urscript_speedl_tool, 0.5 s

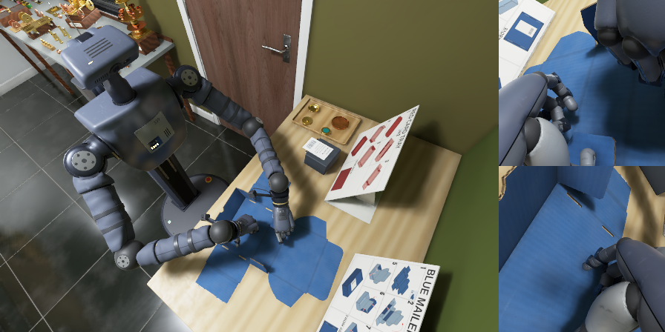R -100 947 283, 6 98 -18, 58 11 81, 68, tips 15 -13 123, 16 96 126, 6 44 74, -10 40 66, -21 39 60. L 29 954 283, 0 99 -12, -9 12 99, 30, tips 16 -16 107, 16 -78 107, 6 -44 75, -10 -40 66, -22 -39 60. Base. Camera 969, -8 84 53, 100 9 0

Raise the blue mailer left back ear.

speedl(in_tool([0.000, 0.000, 0.000, 0.00, 0.00, 0.00]), a=5) # right
rq_move(76) # right
set_thumb([0.000, 0.000, 0.000]) # right
set_index([-0.002, 0.006, -0.001]) # right
set_middle([0.000, 0.000, 0.000]) # right
set_ring([0.000, 0.000, 0.000]) # right
set_little([0.000, 0.000, 0.000]) # right
speedl(in_tool([0.000, 0.000, 0.000, 0.00, 0.00, 0.00]), a=5) # left
rq_move(175) # left
set_thumb([0.000, 0.000, 0.000]) # left
set_index([0.000, 0.000, 0.000]) # left
set_middle([0.000, 0.000, 0.000]) # left
set_ring([0.000, 0.000, 0.000]) # left
set_little([0.000, 0.000, 0.000]) # left
set_base([0.000, 0.000, 0.000])
